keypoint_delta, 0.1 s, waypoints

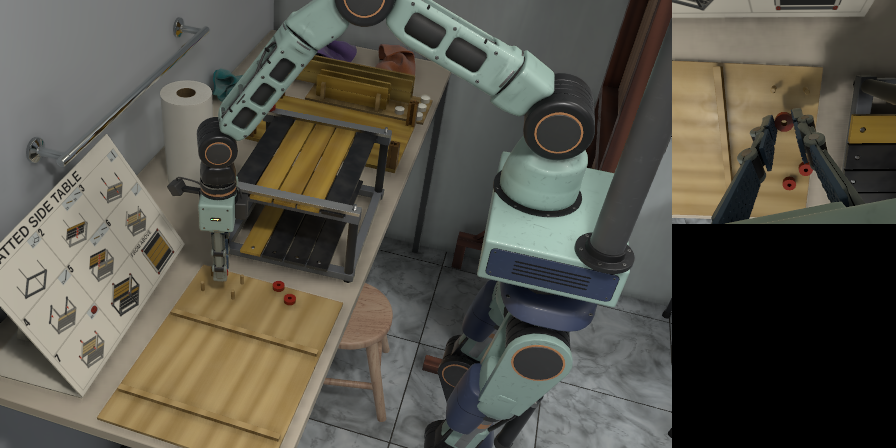R -157 979 1063, -1 100 0, 0 0 100, 23. Camera 1049, 4 63 78, 100 -7 0

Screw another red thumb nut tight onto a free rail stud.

R503428503502500505502500496
